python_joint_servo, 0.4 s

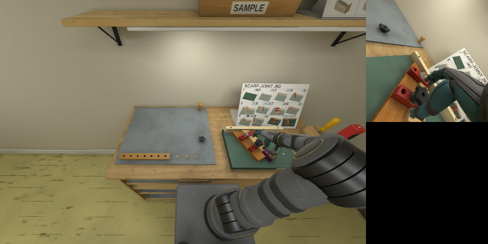R joints 79 16 26 119 55 39 -113, 377 -258 974, 12 -7 -99, 96 25 10, 64, tips 12 1 105, 20 78 105, 5 78 106. Torso joints 574. Base. Head 0 49. Camera 17 158 1544, 66 0 -75, 0 -100 0
arm.servo_j([1.378, 0.274, 0.446, 2.080, 0.953, 0.682, -1.978])
arm.gripper.move(0.064)
arm.move_thumb(0.012, 0.001, 0.105)
arm.move_index(0.020, 0.078, 0.105)
arm.move_middle(0.005, 0.078, 0.106)
torso.move(0.574)
base.move(0.000, 0.000, 0.000)
head.move(0.000, 0.849)

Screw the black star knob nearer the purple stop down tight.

arm.servo_j([1.398, 0.346, 0.447, 2.015, 0.985, 0.789, -1.969])
arm.move_thumb(0.012, 0.000, 0.104)
